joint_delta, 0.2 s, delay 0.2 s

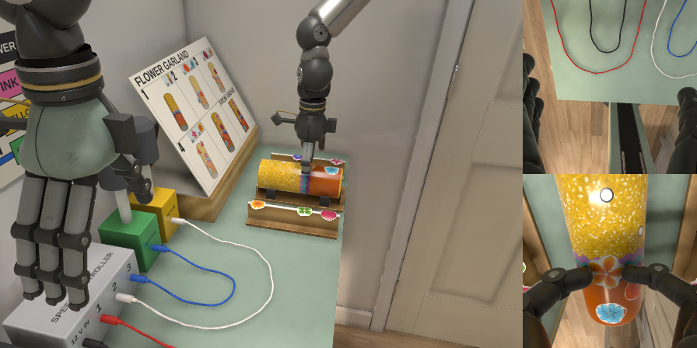R joints 71 64 -115 99 -49 -14 -150, 398 -401 92, 0 0 -100, 2 -100 0, 24, tips 0 -24 129, 23 98 133, 0 18 131, -23 100 132. L joints 101 30 -114 98 -70 7 -113, 537 159 307, 0 0 -100, 0 -100 0, 126, tips 0 76 145, 23 -74 147, 0 -74 147, -23 -74 147. Torso joints 945. Base. Camera 310 404 556, 21 -83 -52, -97 -25 0

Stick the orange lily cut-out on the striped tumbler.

R500500500500501500500513t500496500i500504496m500508500r500503497 B500500500
